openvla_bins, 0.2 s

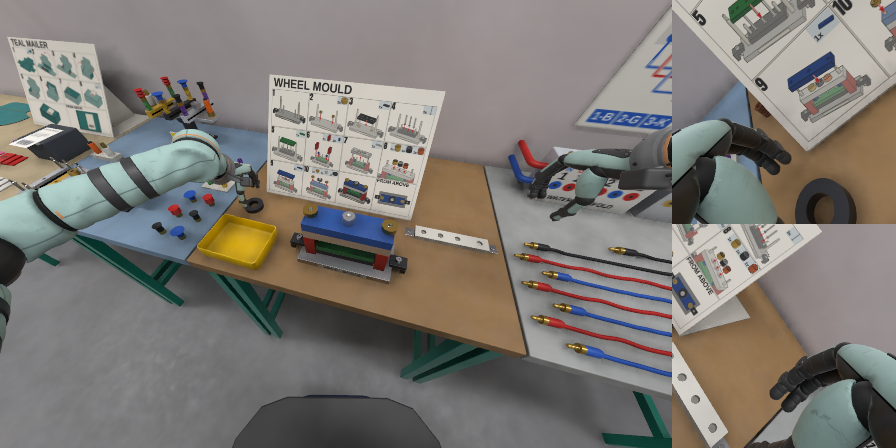R 336 -33 356, 0 64 77, 1 -77 64, 35, tips 12 15 105, 20 63 106, 5 63 105. L -229 -80 596, 0 64 77, -9 76 -64, 65, tips 13 -1 104, 20 -78 106, 6 -78 105. Base. Head 1 39. Camera 1303, 0 -64 -77

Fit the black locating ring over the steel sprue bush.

127 128 128 128 128 128 111 128 128 128 128 128 128 128 128 128 128 128 128 128 128 128 205 128 128 128 128 128 128 128 128 128 128 128 128 128 128
